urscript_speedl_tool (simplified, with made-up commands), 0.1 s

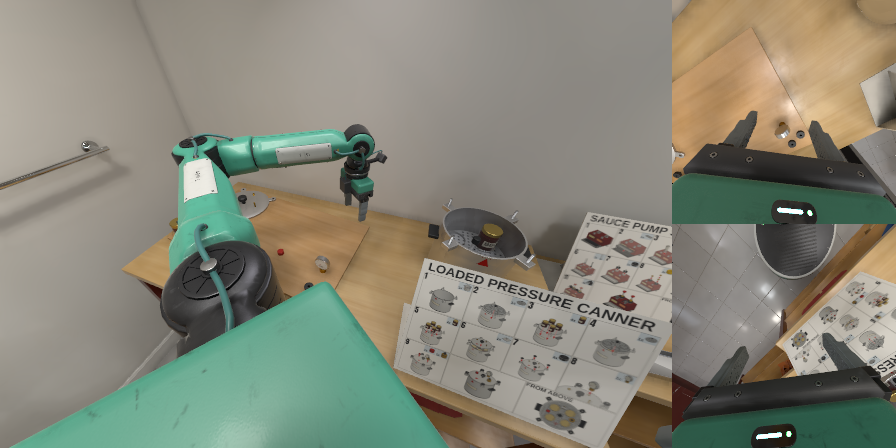R 369 308 -24, 0 100 0, -54 0 84, 110. L 58 424 552, 1 100 0, 43 0 -90, 77. Base. Head 57 41. Camera 1454, 0 66 75, 100 0 0

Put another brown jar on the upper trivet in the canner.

right: speedl(in_tool([0.000, 0.000, 0.000, 0.00, 0.00, 0.00]), a=5)
right: rq_move(0)
left: speedl(in_tool([-0.205, -0.105, 0.043, 0.00, 0.00, 0.00]), a=5)
left: rq_move(76)
set_base([0.000, 0.000, 0.00])
set_head([0.00, 0.00])
